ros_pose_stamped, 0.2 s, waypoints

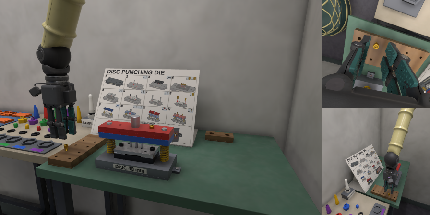R 586 -71 889, -2 0 -100, 98 -20 -2, 31. Base. Camera 21 -428 1114, 97 8 -24, 8 -100 0
pose: {position: {x: 0.5858, y: -0.0707, z: 0.8895}, orientation: {x: -0.773, y: -0.634, z: 0.007, w: 0.006}}
gripper: {position: 0.0310}
base: {forward: 0.0000, left: 0.0000, turn_left: 0.000}

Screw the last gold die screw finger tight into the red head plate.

pose: {position: {x: 0.5861, y: -0.0703, z: 0.8751}, orientation: {x: -0.776, y: -0.631, z: 0.003, w: 0.007}}
